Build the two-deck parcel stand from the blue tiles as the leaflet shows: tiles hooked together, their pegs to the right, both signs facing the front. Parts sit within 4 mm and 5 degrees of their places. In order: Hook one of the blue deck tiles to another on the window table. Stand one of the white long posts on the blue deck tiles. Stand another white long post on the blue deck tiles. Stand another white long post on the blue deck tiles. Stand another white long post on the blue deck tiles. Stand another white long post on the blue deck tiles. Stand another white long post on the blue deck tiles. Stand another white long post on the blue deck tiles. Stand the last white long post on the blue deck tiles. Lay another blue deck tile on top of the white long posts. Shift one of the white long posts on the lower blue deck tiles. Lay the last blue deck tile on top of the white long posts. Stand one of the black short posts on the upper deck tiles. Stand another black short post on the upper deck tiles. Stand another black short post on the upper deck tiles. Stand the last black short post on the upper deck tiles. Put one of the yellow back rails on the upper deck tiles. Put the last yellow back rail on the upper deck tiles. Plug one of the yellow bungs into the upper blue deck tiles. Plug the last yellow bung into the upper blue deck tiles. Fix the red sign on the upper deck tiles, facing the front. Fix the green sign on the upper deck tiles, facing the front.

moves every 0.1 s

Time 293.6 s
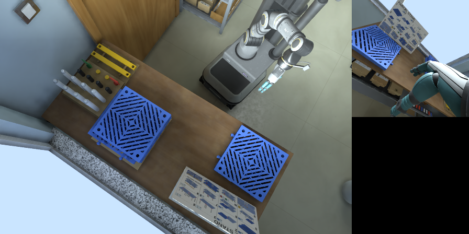C577 R608753348500600500429500429080t513490603i518589604m503590605e619750433

R499500500
R499498500
R499494500e500495500
R499489500e500489500
R499483501e500482501
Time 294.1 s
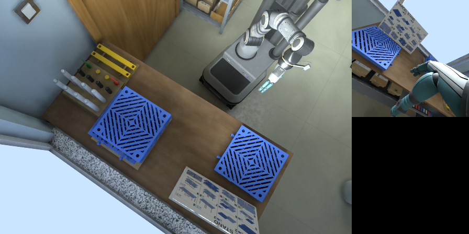C577 R608751348500600500429500429080t513490603i518589604m503590605e619749433

R499477501e500478500
R499471500e500476497
R499468500e500475495
R499470500e500475496
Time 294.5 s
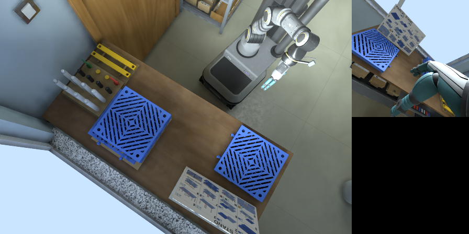C577 R608742348500600500429500429080t513490603i518589604m503590605e619741432

R498473500e500475499
R499474500e500474500
R499474500e500474500
R499473501e500474500
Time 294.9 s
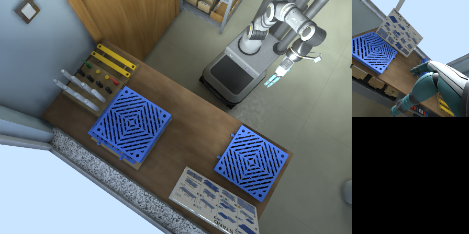C577 R608732348500600500429500429080t513490603i518589604m503590605e619732431

R498474501e500474500
R498475500e500474501
R499474500e500474501
R499473500e500474500
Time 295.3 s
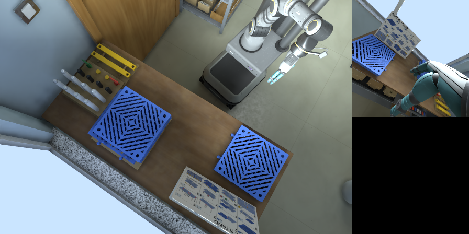C577 R608724348500600500429500429080t513490603i518589604m503590605e619724431

R499474500e500474501
R499474500e500474501
R499474500e500473501
R499473501e500473500
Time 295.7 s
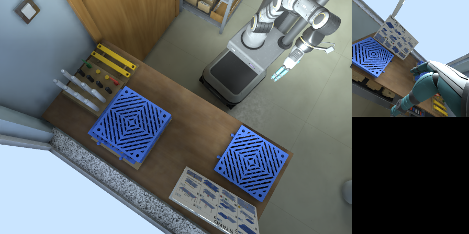C577 R608714348500600500429500429080t513490603i518589604m503590605e619714432

R499474501e500474501
R499474501e500475500
R499475500e500475500
R498474500e500475499
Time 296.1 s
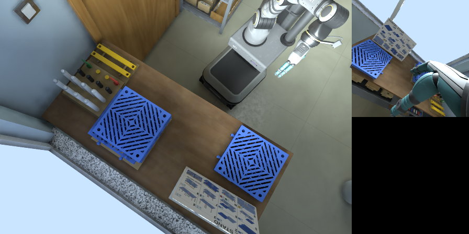C577 R608707348500600500429500429080t513490603i518589604m503590605e619705432

R498474500e500475500
R498476500e500474502
R499481500e500473506
R499487500e500480506
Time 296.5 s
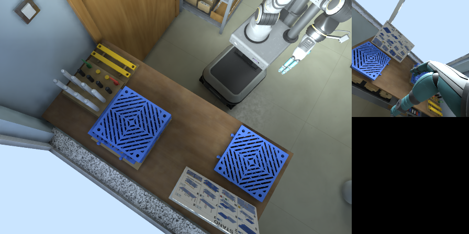C577 R608697348500600500429500429080t513490603i518589604m503590605e619696432

hold
hold
hold
B501500501
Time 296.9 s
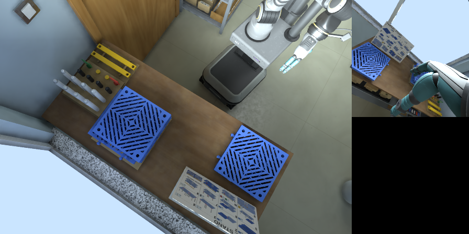C577 R608696348500600500429500429080t513490603i518589604m503590605e619694433

B507501504
B519504509
B533507515
B545509522
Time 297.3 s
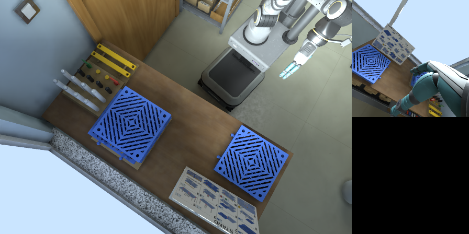C577 R607696340500600500431500427080t513490603i518589604m503590605e616694427

B554511527
B561513530
B565514532
B566515533
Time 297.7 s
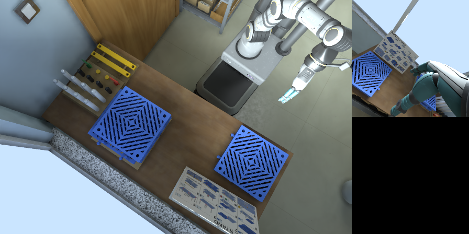C577 R603696317500600500438500422080t513490603i518589604m503590605e606694405

B565514532
B561513530
B553511526
B543509521
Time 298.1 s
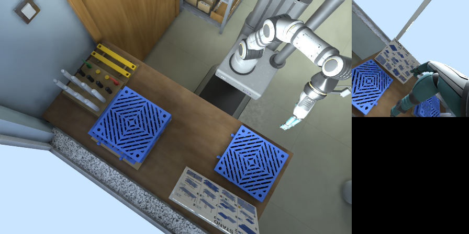C577 R602696294500600500444500417080t513490603i518589604m503590605e597694382

B532507516
B519504510
hold
hold
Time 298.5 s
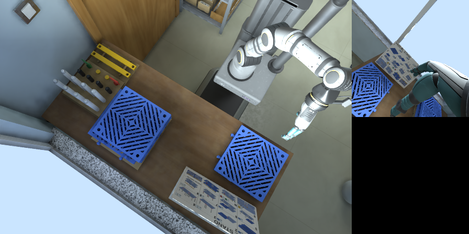C577 R602696288500600500446500416080t513490603i518589604m503590605e594694374

hold
hold
hold
R485506503500504499500t500505501i500495501m500495500
